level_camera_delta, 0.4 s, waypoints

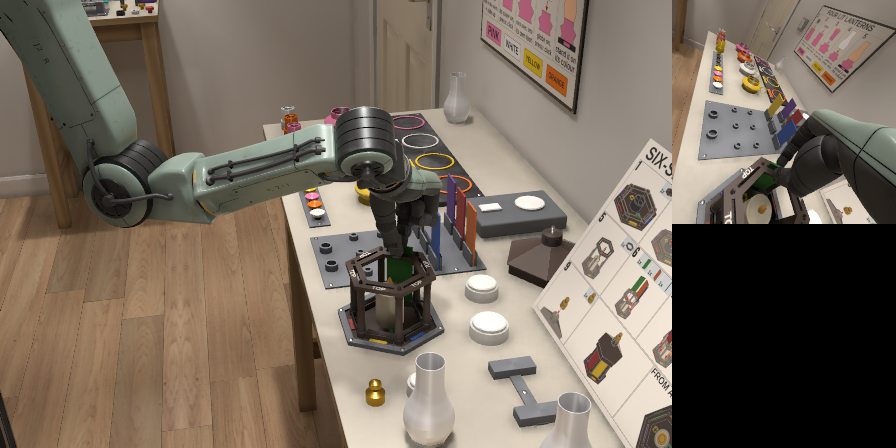R 76 594 1040, 4 100 8, 50 -9 86, 0, tips 20 45 148, 22 65 149, 8 54 76, -14 52 67. Base. Camera 1556, -2 47 88, 100 3 0

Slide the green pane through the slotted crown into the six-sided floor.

R500494500500501500500t500497500i499502500m500500500r500499500
